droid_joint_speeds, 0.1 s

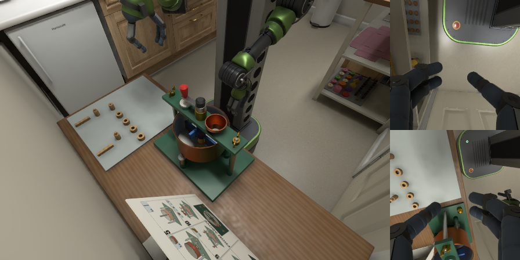R joints -41 9 127 -25 -110 -145, 398 19 1063, -11 4 -99, -99 13 11, 40, tips 0 -29 146, 12 28 146, -12 28 147. L joints 0 -32 103 0 -110 0, 153 221 726, 0 0 -100, -100 1 0, 36, tips 0 27 146, 12 -26 147, -12 -26 147. Torso joints 695. Base. Camera 711 583 1429, -39 -46 -80, -73 68 -4

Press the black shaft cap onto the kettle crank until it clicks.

done
